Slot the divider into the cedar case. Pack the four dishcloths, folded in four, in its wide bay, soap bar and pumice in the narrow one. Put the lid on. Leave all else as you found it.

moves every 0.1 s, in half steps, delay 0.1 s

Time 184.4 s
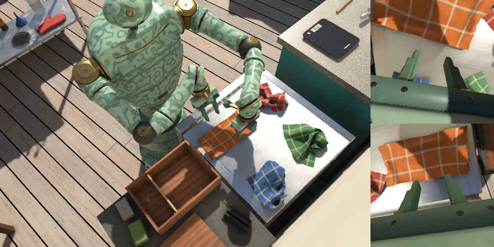C561 R501767405527591467422500437046e437731372 L533767386499600500577500564046e542722457

R518536502500500500496 L480538500500500500496
R524542504 L476546502
R524542504 L476546502
R522542504 L476544502498502498500
R520540504 L478544500
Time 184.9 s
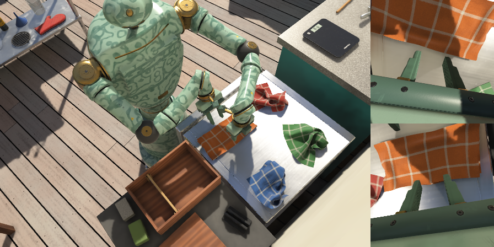C561 R507777405526591467422500437042e438738376 L528778386500600500577500564042e541728457

R516538500 L486542502500500500497
R508538498e492528512 L494538504500500500497
R504536496e490528510 L496536502
R502532496 L496534504
R502520498 L498520502
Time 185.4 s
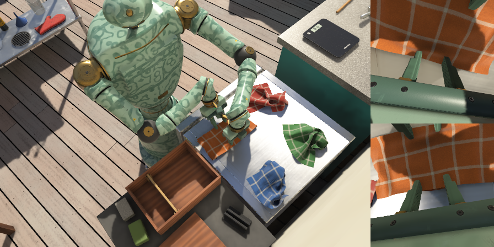C561 R510787404526591467422500437042e437745380 L525789387500600500577500564039e538735457

hold
hold
R498498500
hold
hold
hold
